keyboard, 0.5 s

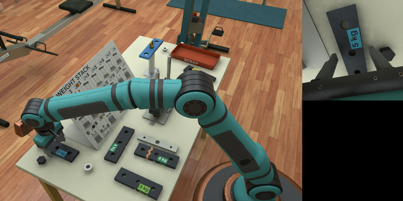R -399 888 619, 3 100 6, -42 6 -90, 74. Base. Camera 914, 0 71 71, 100 0 0

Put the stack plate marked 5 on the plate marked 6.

> f3 k1 j1 x25
